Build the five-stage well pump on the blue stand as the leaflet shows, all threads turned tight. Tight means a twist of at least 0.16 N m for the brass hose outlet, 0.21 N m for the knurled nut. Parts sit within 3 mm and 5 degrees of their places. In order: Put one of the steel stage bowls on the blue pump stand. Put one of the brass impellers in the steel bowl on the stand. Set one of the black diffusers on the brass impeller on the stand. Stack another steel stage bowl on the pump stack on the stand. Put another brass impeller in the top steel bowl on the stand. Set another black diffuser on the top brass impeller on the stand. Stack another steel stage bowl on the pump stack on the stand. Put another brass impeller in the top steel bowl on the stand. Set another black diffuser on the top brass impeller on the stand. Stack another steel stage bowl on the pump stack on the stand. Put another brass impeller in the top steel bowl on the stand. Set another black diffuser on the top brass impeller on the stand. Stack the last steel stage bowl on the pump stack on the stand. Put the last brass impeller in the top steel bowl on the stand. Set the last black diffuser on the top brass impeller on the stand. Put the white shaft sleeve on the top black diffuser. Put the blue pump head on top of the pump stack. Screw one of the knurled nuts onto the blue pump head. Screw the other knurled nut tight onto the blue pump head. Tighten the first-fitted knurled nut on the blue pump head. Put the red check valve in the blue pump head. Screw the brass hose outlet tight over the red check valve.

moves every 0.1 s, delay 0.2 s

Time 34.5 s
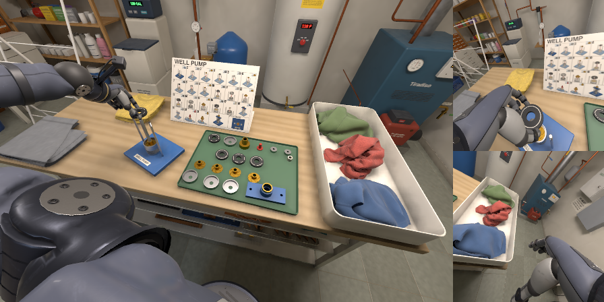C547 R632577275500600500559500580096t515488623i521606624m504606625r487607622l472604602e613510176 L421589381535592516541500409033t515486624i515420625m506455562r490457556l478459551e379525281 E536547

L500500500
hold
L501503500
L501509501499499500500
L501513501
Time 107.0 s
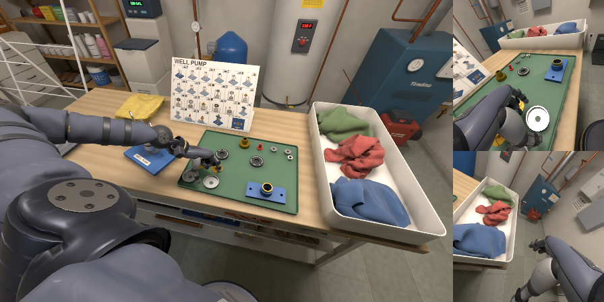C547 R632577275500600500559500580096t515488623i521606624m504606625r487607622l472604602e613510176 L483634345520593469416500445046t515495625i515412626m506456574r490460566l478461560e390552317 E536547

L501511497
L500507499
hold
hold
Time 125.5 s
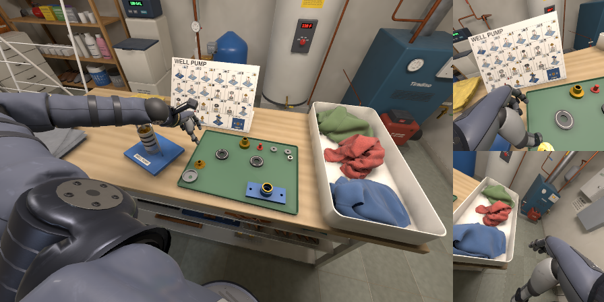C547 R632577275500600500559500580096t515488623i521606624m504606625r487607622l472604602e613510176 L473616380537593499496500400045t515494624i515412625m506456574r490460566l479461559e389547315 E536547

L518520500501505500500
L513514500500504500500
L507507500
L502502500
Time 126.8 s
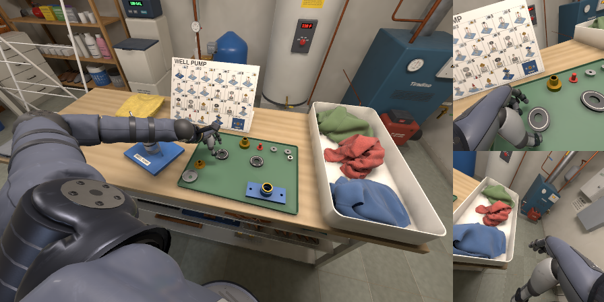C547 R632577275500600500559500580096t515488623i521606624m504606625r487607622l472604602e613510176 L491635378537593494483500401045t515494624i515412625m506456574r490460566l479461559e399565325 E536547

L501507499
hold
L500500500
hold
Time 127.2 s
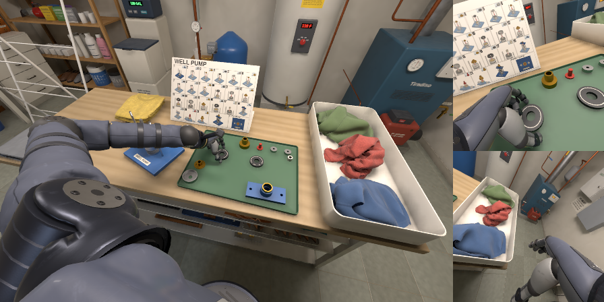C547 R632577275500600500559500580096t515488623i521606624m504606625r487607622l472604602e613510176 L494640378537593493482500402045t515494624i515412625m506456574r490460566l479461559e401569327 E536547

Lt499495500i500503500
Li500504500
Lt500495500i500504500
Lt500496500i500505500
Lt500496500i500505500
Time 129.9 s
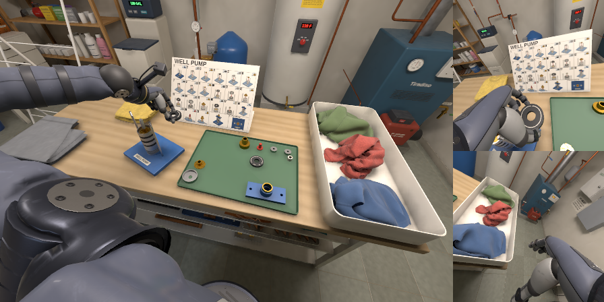C547 R632576275500600500559500580096t515488623i521606624m504606625r487607622l472604602e613510176 L451591380537593507518500402034t515487624i516420626m506455563r490457556l478458551e381530296 E536547

L452497502500489500500
L460499501500490501500
L472503500500493501500
L483506500500496501500
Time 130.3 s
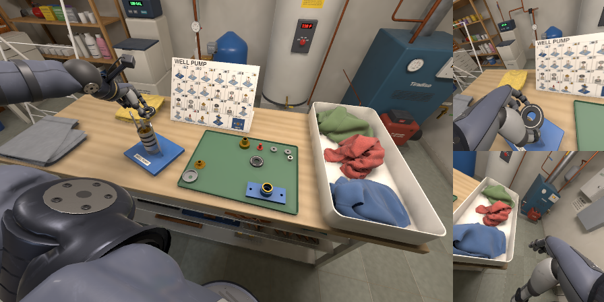C547 R632577275500600500559500580096t515488623i521606624m504606625r487607622l472604602e613510176 L427588381536592514537500407034t515487624i516420626m506455563r490457556l478458551e380524284 E536547

L492505501500498500500
L497502501500499500500
hold
hold
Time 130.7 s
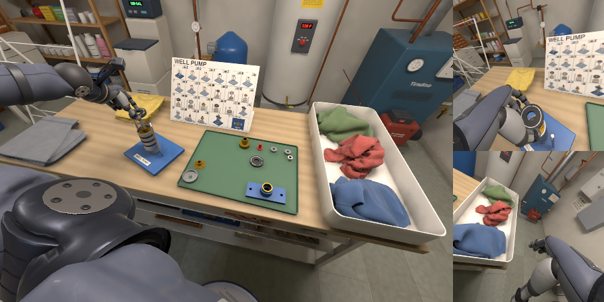C547 R632577275500600500559500580096t515488623i521606624m504606625r487607622l472604602e613510176 L420589381534593516542500409034t515487624i516420626m506455563r490457556l478458551e379523281 E536547

hold
hold
L500506499
L500512499
L500514500
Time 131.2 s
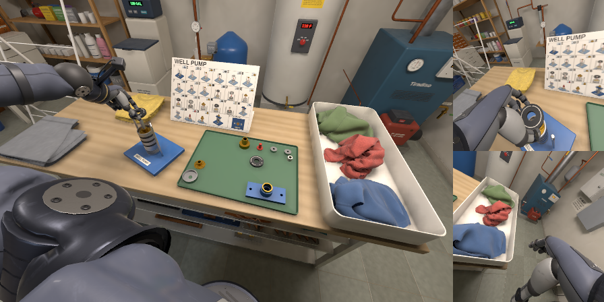C547 R632577275500600500559500580096t515488623i521606624m504606625r487607622l472604602e613510176 L420589381534593516543500410034t515487624i516420626m506455563r490457556l478458551e379523281 E536547

L500513500
L500513500
L501514500
L500518500
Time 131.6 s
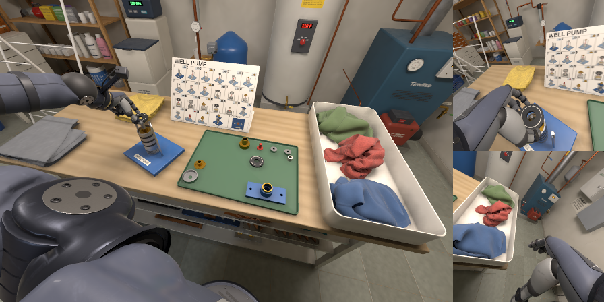C547 R632577275500600500559500580096t515488623i521606624m504606625r487607622l472604602e613510176 L420595381534593516543500409034t515487624i516420626m506455563r490457556l478458551e379524283 E536547

L500520500
L500518500
L500514499
L500509499
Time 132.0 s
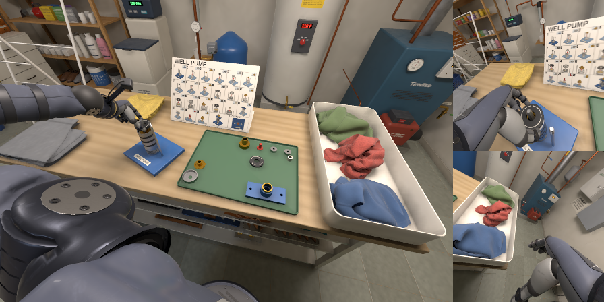C547 R632577275500600500559500580096t515488623i521606624m504606625r487607622l472604602e613510176 L421603381534593516542500409034t515487624i516420626m506455563r490457556l478458551e379527285 E536547

L500506500
hold
hold
hold
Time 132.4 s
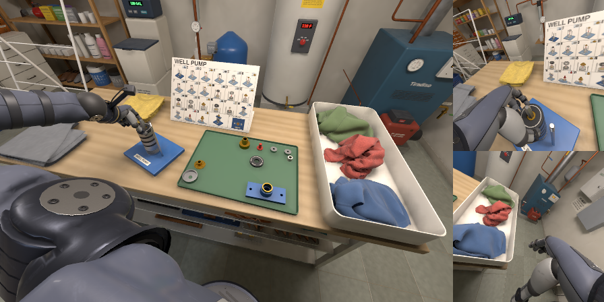C547 R632577275500600500559500580096t515488623i521606624m504606625r487607622l472604602e613510176 L420607381534593516543500409034t515486624i516420626m506455563r490457556l478458551e379529287 E536547

Lt501492499i500508499
Lt500501500i500501500
L500499499t500502500i500499500
L500496499t500503500i500497500
L500486500t500503500i500497500
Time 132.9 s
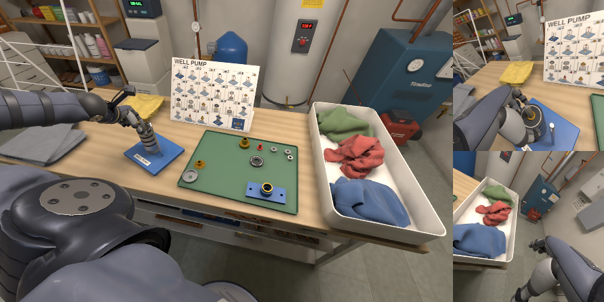C547 R632577275500600500559500580096t515488623i521606624m504606625r487607622l472604602e613510176 L420607381534593516543500409035t515487624i515419625m506455563r490457556l478458551e379529287 E536547

L500475500t500506500i500494500m500501503r500501502l500501501
L500464500i500496500m500500506r500503503l501503503
L501458499500501500500m500500506r500502506l501502505
L507461495500506500500m500500506r500501504e502489486
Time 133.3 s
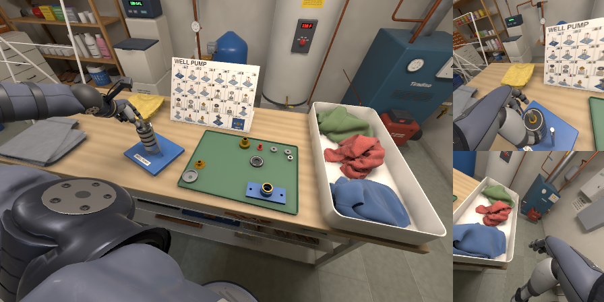C547 R632577275500600500559500580096t515488623i521606624m504606625r487607622l472604602e613510176 L420599381534593516543500410043t515492624i515413626m506456565r490458557l478459551e379526285 E536547

L513471491500512500500m500501505l500500502
L519484488500516500500m500501504r500500502l500500503
L521494486500518500500
L523499485500519499500r500500502l500500503
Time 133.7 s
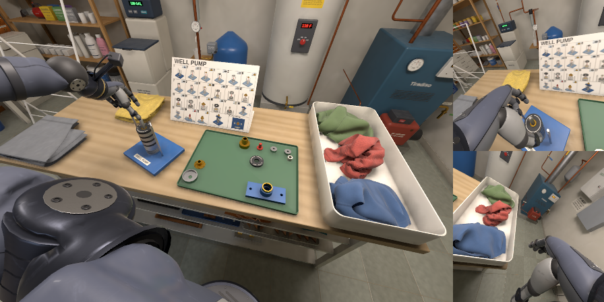C547 R632576275500600500559500580096t515488623i521606624m504606625r487607622l472604602e613510176 L424584378535593512532500405045t515495624i515412626m506457573r490460562l479461556e380521279 E536547

L522500485500519499500r500500502
L523501485500519500500r500500502
L523501485500519500500r500500502
L523500485499519500500
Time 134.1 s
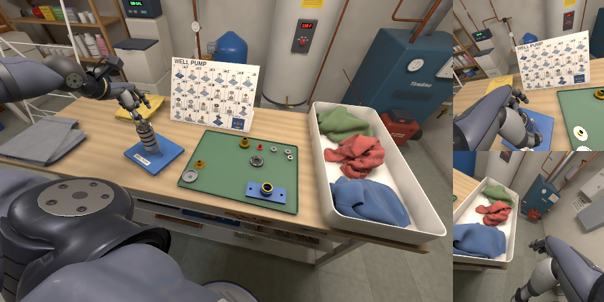C547 R632576275500600500559500580096t515488623i521606624m504606625r487607622l472604602e613510176 L434584371538593502505500400045t515495624i515412626m506457574r490460565l478461559e379523277 E536547

L523500484499519500500
L523500484500519500500
L523500485500519500500
L523500485500519500500
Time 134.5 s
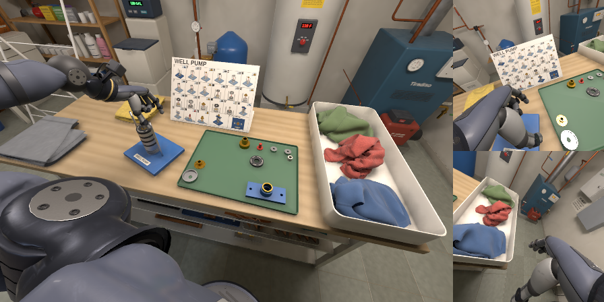C547 R632576275500600500559500580096t515488623i521606624m504606625r487607622l472604602e613510176 L444584364536593491477500403045t515495624i515412626m506457574r490460566l478461559e377529278 E536547

L523504485500519500500
L520520487500517500500
L516536489500513500500
L510548494499507499500
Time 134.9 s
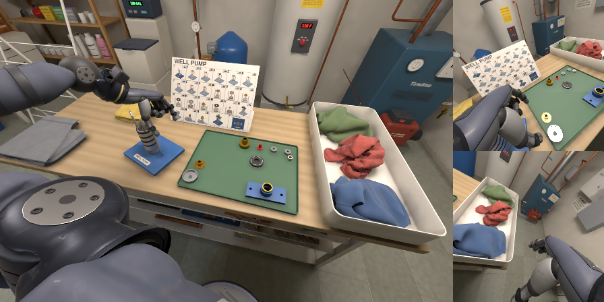C547 R632576275500600500559500580096t515488623i521606624m504606625r487607622l472604602e613510176 L453586357532593482450500413045t515495624i515412626m506457574r490460566l478461559e376534282 E536547

L503553498
L500554499500500500500
L500552499
L499546500
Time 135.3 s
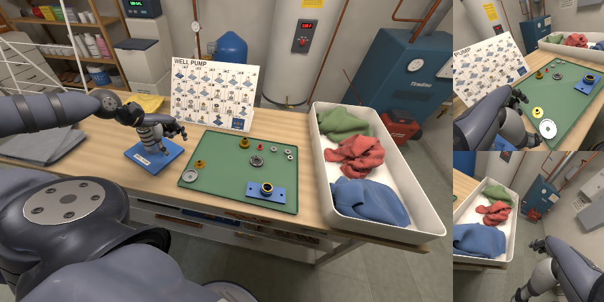C547 R632576275500600500559500580096t515488623i521606624m504606625r487607622l472604602e613510176 L457606355531592478443500418045t515495624i515412626m506457574r490460566l478461559e377538288 E536547

L499539500
L499530500
L500522500
L500512500
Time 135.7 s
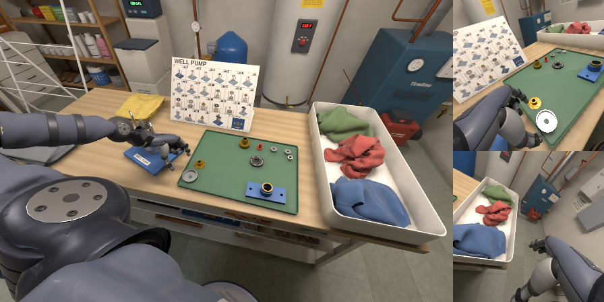C547 R632576275500600500559500580096t515488623i521606624m504606625r487607622l472604602e613510176 L457625354531593478443500418045t515495624i515412626m506457574r490460566l478461559e379541296 E536547

hold
hold
hold
hold
L507507495
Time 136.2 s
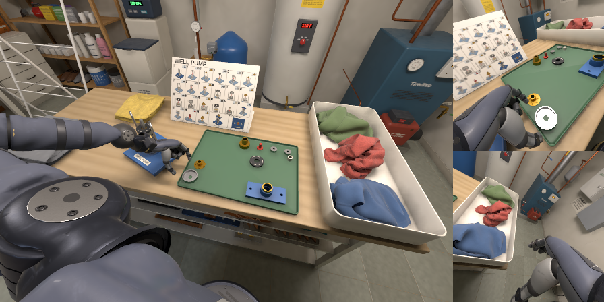C547 R632576275500600500559500580096t515488623i521606624m504606625r487607622l472604602e613510176 L457630355531593478443500418045t515495624i515412626m506457574r490460566l478461559e380543299 E536547

L514514490
L516517488500501500500
L513516491
L508514494
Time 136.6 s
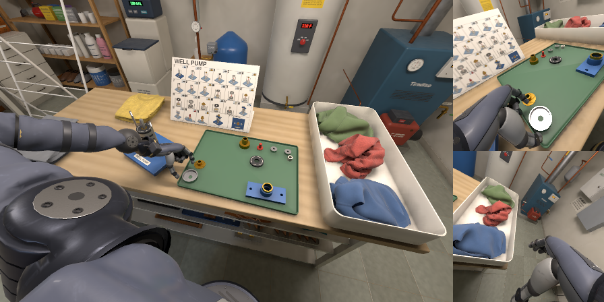C547 R632576275500600500559500580096t515488623i521606624m504606625r487607622l472604602e613510176 L460634352531593478443500418045t515495624i515412626m506457574r490460566l478461559e381542302 E536547

L504512497
L501507499
hold
hold
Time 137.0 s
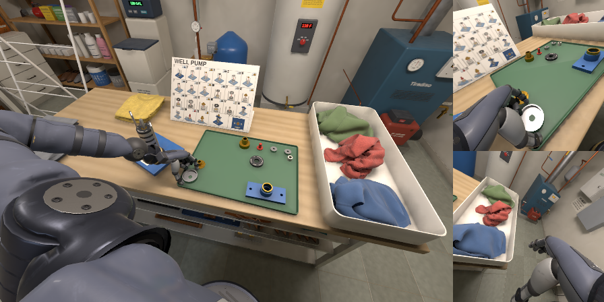C547 R632576275500600500559500580096t515488623i521606624m504606625r487607622l472604602e613510176 L463639350531593478442500418045t515495624i515412626m506457574r490460566l478461559e384544307 E536547

hold
Lt500495500i500504500
hold
Lt500495500i500504500
Lt500496500i500505500
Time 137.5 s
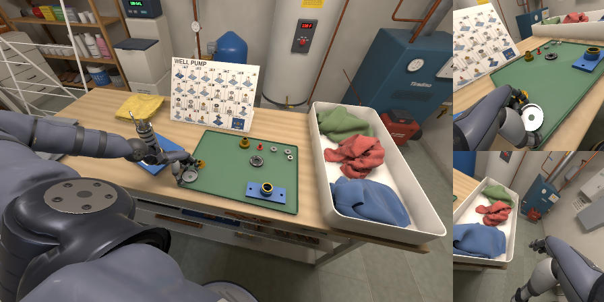C547 R632576275500600500559500580096t515488623i521606624m504606625r487607622l472604602e613510176 L463639350531593478442500418042t515492624i515415626m506457574r490460566l478461559e384544307 E536547

Lt500496500i500505500
Li500505500
Lt500496500
Lt500491499i500509499m500500497r500500497l501500498
Lt501486498i501514498
Lt501486499m500500497r500500497l501499497
L500494500t501484498i502516498m500500497r500500497
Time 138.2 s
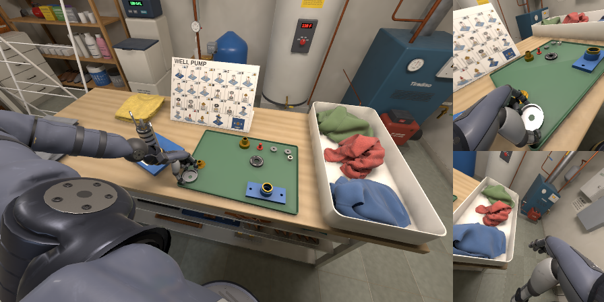C547 R632576275500600500559500580096t515488623i521606624m504606625r487607622l472604602e613510176 L463639350531593478442500418035t515488624i515419626m506457573r490460565l479461559e384544307 E536547

L500483500m500500497r500500497l500500498
L500471500i501515498m500500497r500500497l500500498
L500461499e491489478
L500455499m500500497r500499497l500499498
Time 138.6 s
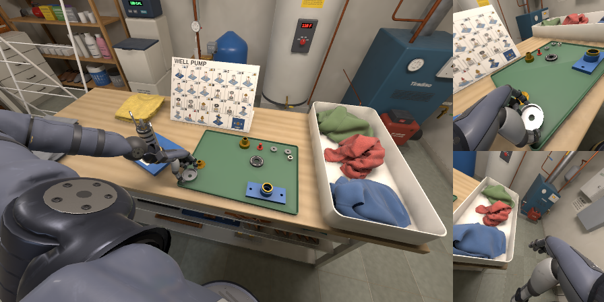C547 R632576275500600500559500580096t515488623i521606624m504606625r487607622l472604602e613510176 L463636350531593478442500418034t515487624i516420625m506457569r490460561l479460556e383543305 E536547

L500453500
L500452500500500500500m500500497r500499498l500499498
L501451500
L500451500500499500500m500499498r499499498l500499498
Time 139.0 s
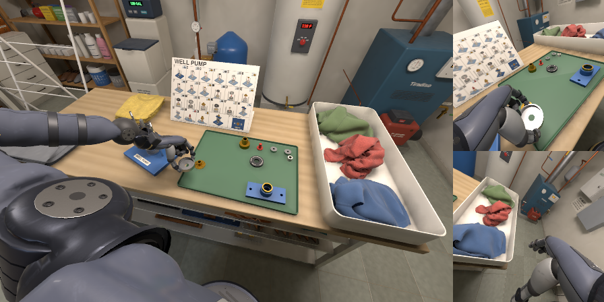C547 R632577275500600500559500580096t515488623i521606624m504606625r487607622l472604602e613510176 L463619350530593479442500418034t515487624i515420625m507457565r490459558l479459553e379538296 E536547

L499451501
L494455505500496499500
L486463510500490499500e497499484
L479475514499486500500e498495485
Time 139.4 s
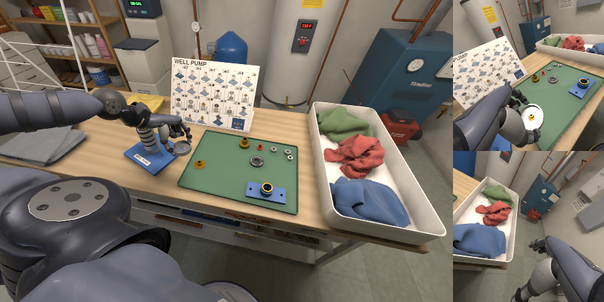C547 R632577275500600500559500580096t515488623i521606624m504606625r487607622l472604602e613510176 L463597350530593479443500418034t515487624i515420625m507456563r490458556l478458551e377534287 E536547

L475488517500483500500e500491487
L474498518500482500500
L474500518500482500500
L474501517500482500500
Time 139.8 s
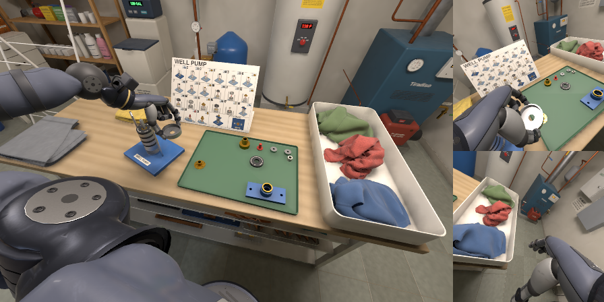C547 R632577275500600500559500580096t515488623i521606624m504606625r487607622l472604602e613510176 L455586355534593485460500408034t515487624i515420625m507456563r490458556l478458551e376532281 E536547

L474501517500482500500
L473501517500482500500
L474500518500482500500
L474500518500482501500
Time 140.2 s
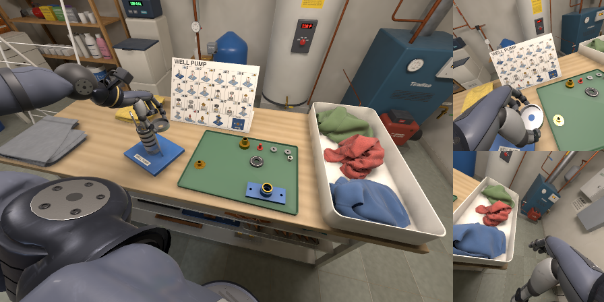C547 R632577275500600500559500580096t515488623i521606624m504606625r487607622l472604602e613510176 L446587362537593494482500402034t515487624i515420625m507456563r490458556l478458551e377527277 E536547

L474500518500482501500
L475500517501482500500
L475500516501482500500
L477500515500484500500
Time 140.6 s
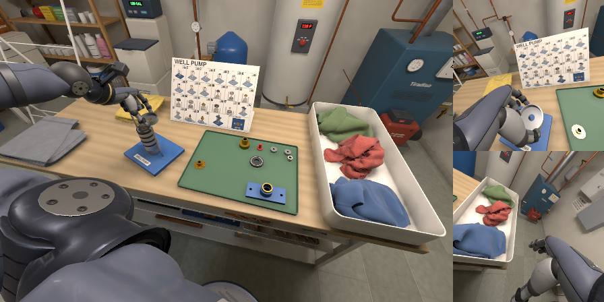C547 R632577275500600500559500580096t515488623i521606624m504606625r487607622l472604602e613510176 L433587372537593504512500401034t515487624i515420625m507456563r490458556l478458551e379523278 E536547

L481500514500486501500
L485502511500489501500
L490506507500493500500
L495507503500496500500
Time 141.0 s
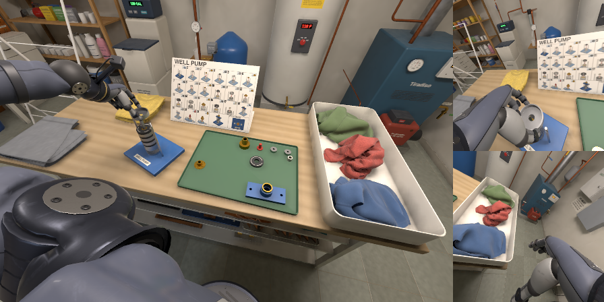C547 R632577275500600500559500580096t515488623i521606624m504606625r487607622l472604602e613510176 L424587378535593513533500406034t515487624i515420625m507456563r490458556l478458551e380522280 E536547

hold
hold
hold
hold
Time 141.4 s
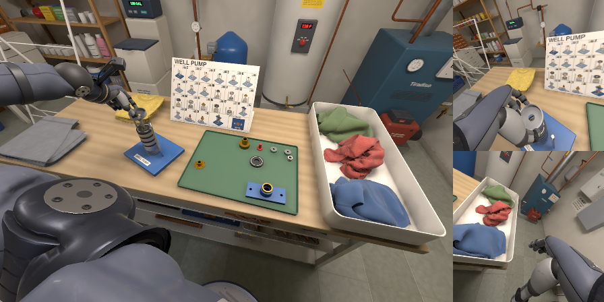C547 R632577275500600500559500580096t515488623i521606624m504606625r487607622l472604602e613510176 L420589381534593516542500409034t515487624i515420625m507456563r490458556l478458551e380522281 E536547

L499506500
L499512501
L500515501
L500514500
L500515500
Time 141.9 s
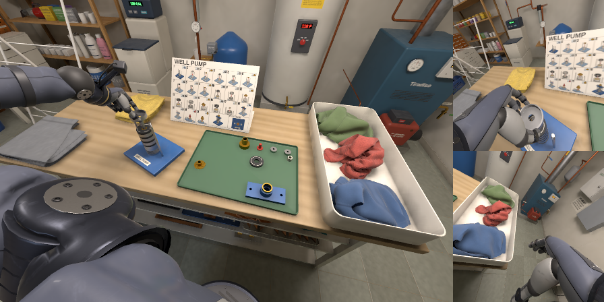C547 R632577275500600500559500580096t515488623i521606624m504606625r487607622l472604602e613510176 L420592381534593516542500409034t515487624i515420625m507456563r490458556l478458551e379523282 E536547

L500517500
L500517500
L500515500
L500511499
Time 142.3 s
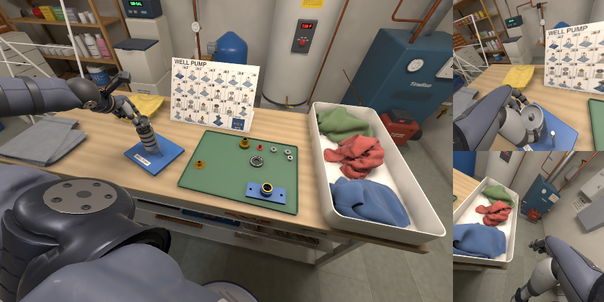C547 R632577275500600500559500580096t515488623i521606624m504606625r487607622l472604602e613510176 L420599381534593516542500409034t515487624i515420625m507456563r490458556l478458551e379525285 E536547

L500507499
hold
L500501500
hold
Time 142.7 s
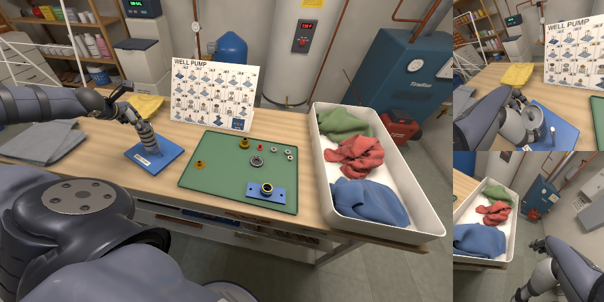C547 R632577275500600500559500580096t515488623i521606624m504606625r487607622l472604602e613510176 L420604381534593516542500409034t515487624i515420625m507456563r490458556l478458551e379527286 E536547

hold
Lt500489499i501512499m500499500r500499500
L500500500t500496500i500504500m500499500
L500499500t500501500i500499500m500501500r500501500
L500497500t500502500i500498500m500501500r500501500
L500487500t500503500i500497500
L500476500t500504500i500496500
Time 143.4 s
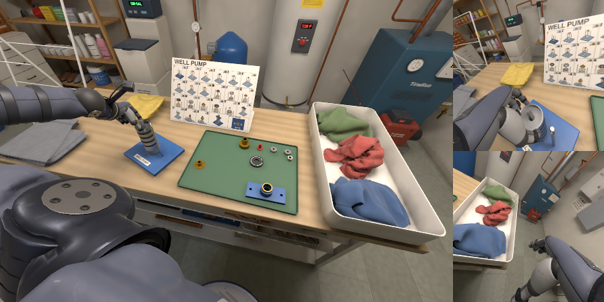C547 R632577275500600500559500580096t515488623i521606624m504606625r487607622l472604602e613510176 L420604381533593516542500409037t515489624i515418625m507456563r490458556l478458551e379527286 E536547

L500465499t500505500i500495500m500501505r500501502l500502504
L502460499500501500500m500500506r500501506l500501503e502489488
L513467496500507500500m500500506r500501505l501502506e501494491
L525478493500513500500m500500506l501500503
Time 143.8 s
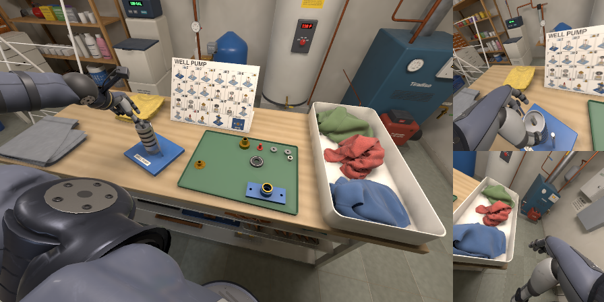C547 R632577275500600500559500580096t515488623i521606624m504606625r487607622l472604602e613510176 L420592381533593516542501409043t515493624i515413625m507457566r490459557l478459553e380523283 E536547

L532490491500516500500m500500505r500499504l500500503
L535497491500518499500l500500502
L537500490500519499500m500500502r500500502
L537500489500518500500r500500502
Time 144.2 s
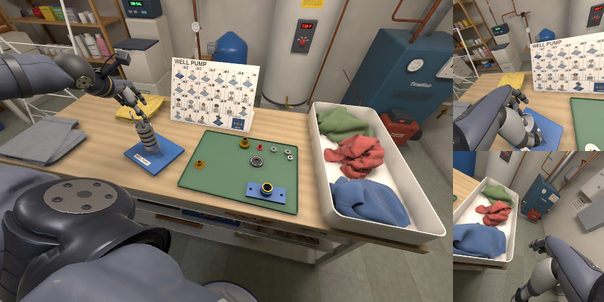C547 R632577275500600500559500580096t515488623i521606624m504606625r487607622l472604602e613510176 L431584378536593509524501403045t515495624i515412625m507457573r490459563l478460557e380522281 E536547

L537500490500518500500l500500501
L537500490500519500500r500500501
L537502490500519499500
L535506490500517499500l501501501
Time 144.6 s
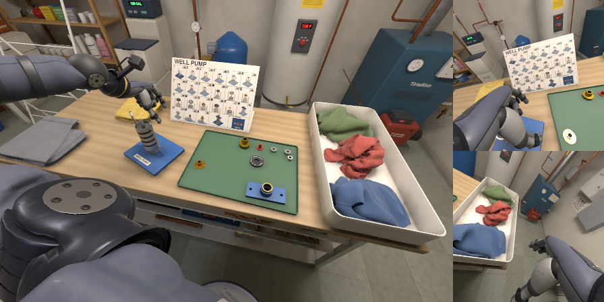C547 R632577275500600500559500580096t515488623i521606624m504606625r487607622l472604602e613510176 L445584373537593501501500400045t515495624i515412625m507457574r490459566l478460559e380525285 E536547

L529521492500514500500
L522538493499511500500
L512549496499507500500
L504552499
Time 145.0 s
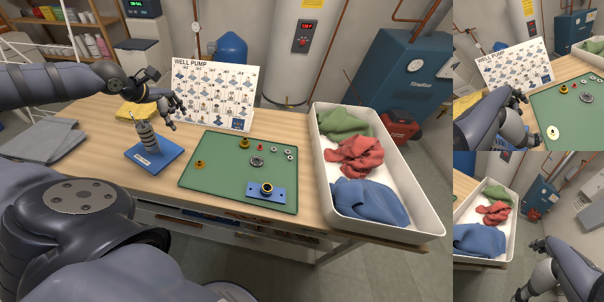C547 R632577275500600500559500580096t515488623i521606624m504606625r487607622l472604602e613510176 L461591369536593491474500404045t515495624i515412625m506457574r490459566l479461560e380530293 E536547

L500552500
L500550499
L500544499
L500537499
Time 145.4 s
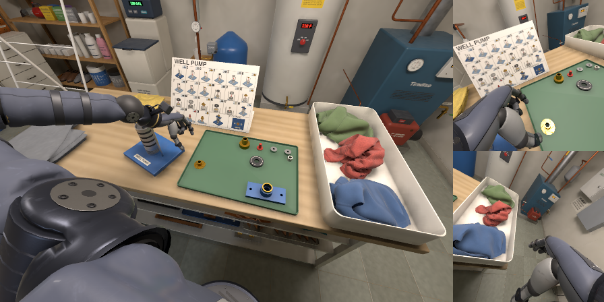C547 R632577275500600500559500580096t515488623i521606624m504606625r487607622l472604602e613510176 L463613368535593488469499405045t515495624i515412625m506457574r490459566l479461560e382534302 E536547

L499528500
L499520500
L499510500
L500503500
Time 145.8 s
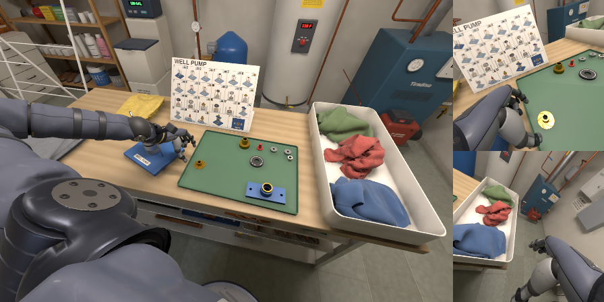C547 R632577275500600500559500580096t515488623i521606624m504606625r487607622l472604602e613510176 L463627368535593488470500405045t515495624i515412625m506457574r490459566l479461560e384541307 E536547

hold
hold
hold
L509507497500498500500t500491500i500508500
L517515495500496499500t500488500i500512500
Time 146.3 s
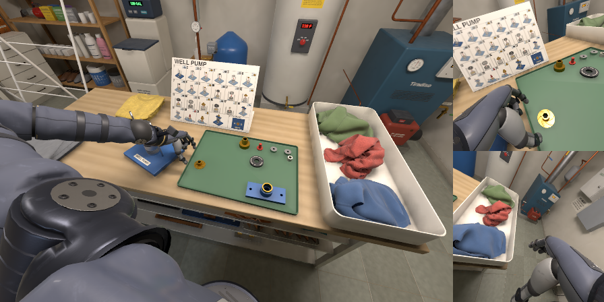C547 R632577275500600500559500580096t515488623i521606624m504606625r487607622l472604602e613510176 L463629368535593489470500405045t515495624i515412625m506457574r490459566l479461560e385542308 E536547

L519517495501496499500t500488500i500512500
L515515496501496500500t500490500i500510500
L509514497t500492500i500506500
L505512498t500501500
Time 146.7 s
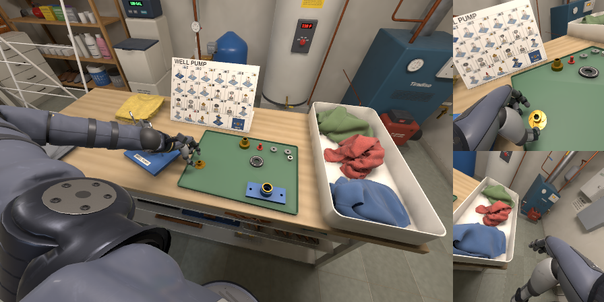C547 R632577275500600500559500580096t515488623i521606624m504606625r487607622l472604602e613510176 L469635366537593491474501403027t515483624i515425626m507457574r490459566l479461560e386547311 E536547

L501508499t500496499i501509498m500500498r500500499l500500498
L500503500t500500499i500502500m499500500r500501500l500500499
Lt501494499i501505499m500500499r500500499
Lt500499501i500497501m500500501r500500501l500500501
